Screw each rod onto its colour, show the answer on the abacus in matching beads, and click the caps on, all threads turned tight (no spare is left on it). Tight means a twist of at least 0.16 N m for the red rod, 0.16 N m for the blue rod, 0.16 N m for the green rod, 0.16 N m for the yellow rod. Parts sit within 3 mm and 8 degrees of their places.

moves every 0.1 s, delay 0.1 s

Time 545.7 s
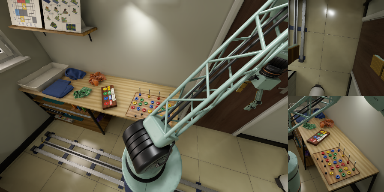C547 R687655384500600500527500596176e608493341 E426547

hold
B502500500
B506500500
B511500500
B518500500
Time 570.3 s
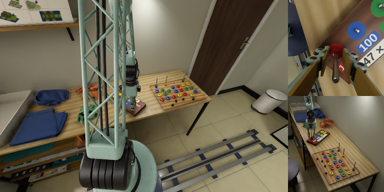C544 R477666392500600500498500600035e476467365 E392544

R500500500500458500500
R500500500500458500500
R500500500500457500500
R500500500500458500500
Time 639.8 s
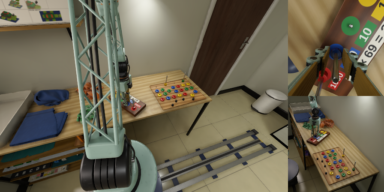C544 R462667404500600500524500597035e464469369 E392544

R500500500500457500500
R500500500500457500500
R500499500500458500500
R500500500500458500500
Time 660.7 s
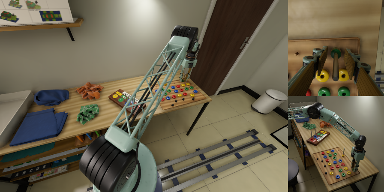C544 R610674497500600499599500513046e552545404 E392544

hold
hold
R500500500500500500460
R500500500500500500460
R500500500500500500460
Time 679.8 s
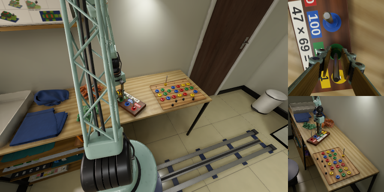C544 R446666417500600500415500447027e454473372 E392544

R500500500500507500500
hold
hold
hold
hold
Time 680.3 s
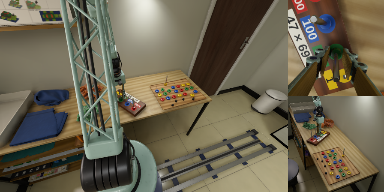C544 R446666417500600500409500458035e454473372 E392544

hold
R500500500500482500500
R500500500500465500500
R500500500500458500500
R500500500500458500500
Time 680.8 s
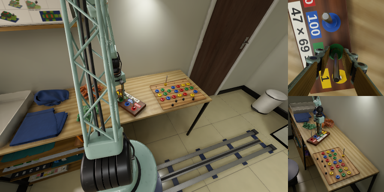C544 R446666417500600500422500437035e454473372 E392544

R500500500500458500500
R500500500500458500500
R500500500500457500500
R500500500500458500500
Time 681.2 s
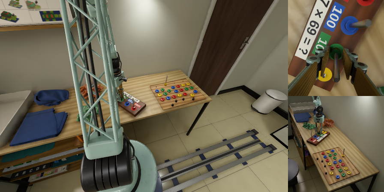C544 R446666417500600500473500404035e454473372 E392544

R500500500500458500500
R500500500500458500500
R500500500500458500500
R500500500500458500500
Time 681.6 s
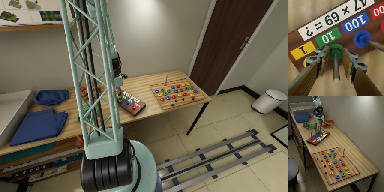C544 R446666417500600500535500406035e454473372 E392544

R500500500500458500500
R500500500500458500500
R500500500500457500500
R500500500500458500500
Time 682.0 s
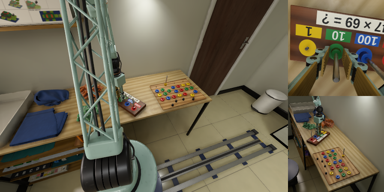C544 R446666417500600500583500444035e454473372 E392544

R500500500500458500500
R501500500500458500500
R501500500500458500500
R500500500500458500500
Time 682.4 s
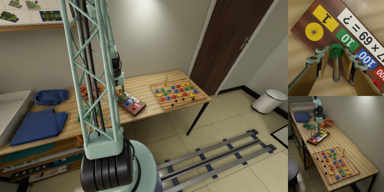C544 R446666417500600500600500503035e454473372 E392544

R499500500500458500500
R500500500500458500500
R500500500500457500500
R500500500500458500500
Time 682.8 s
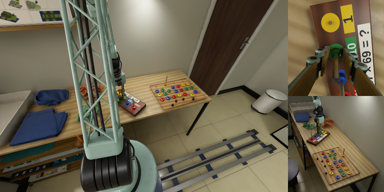C544 R446666417500600500579500561035e454473372 E392544

R500500500500458500500
R500500500500458500500
R500500500500458500500
R500500500500457500500
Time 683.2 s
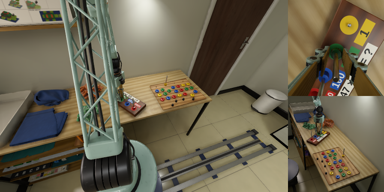C544 R446666417500600500529500596035e454473372 E392544

R500500500500458500500
R500500500500458500500
R500500500500458500500
R500500500500458500500
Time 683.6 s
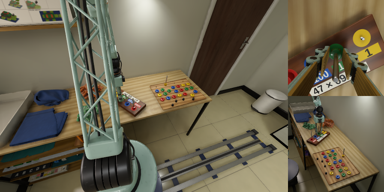C544 R446666417500600500468500595035e454473372 E392544

R500500500500457500500
R500500500500458500500
R500500500500458500500
R500500500500462500500
